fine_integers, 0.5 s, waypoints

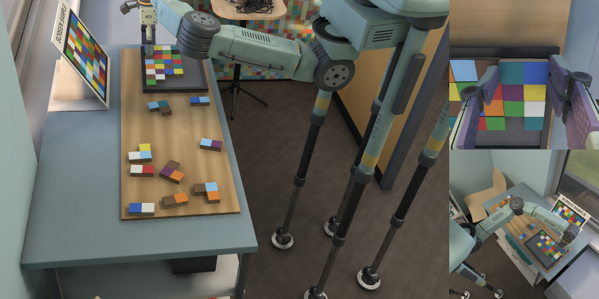R 604 -448 52, 0 0 -100, -21 -98 0, 55. Base. Camera 943 936 879, -32 -68 -66, -93 35 9
60365,-44759,5170,-31216,3290,52,5512,0,0,0

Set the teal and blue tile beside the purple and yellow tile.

60340,-44757,5164,-31215,3295,56,7012,2,-2,0
